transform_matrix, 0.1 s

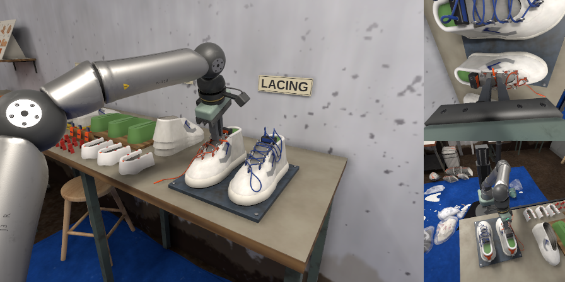R 644 20 131, 36 12 -93, -93 -3 -36, 12. Base. Camera 69 -349 374, 77 52 -36, 56 -83 0
matrix: 0.074 -0.931 0.358 0.644 -0.992 -0.032 0.123 0.020 -0.103 -0.364 -0.926 0.131; gripper: 0.012
base: 0.000 0.000 0.000

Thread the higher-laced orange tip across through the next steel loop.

matrix: 0.074 -0.931 0.357 0.640 -0.983 -0.008 0.183 0.010 -0.168 -0.365 -0.916 0.140
